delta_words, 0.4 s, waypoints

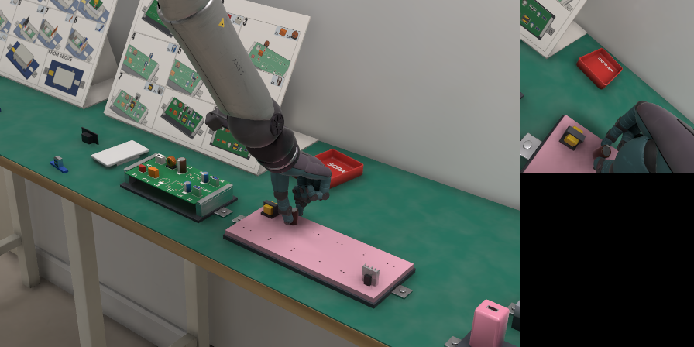R 55 688 1135, 0 100 0, 64 0 77, 4, tips 15 33 125, 15 61 126, 7 44 74, -10 41 65, -22 39 60. Camera 726, 0 48 88, 100 0 0

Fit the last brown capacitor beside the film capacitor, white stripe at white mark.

R left 1 up 18 away 1 cw 1 close 4t500503499i500497499m500499497r500500498l500500498
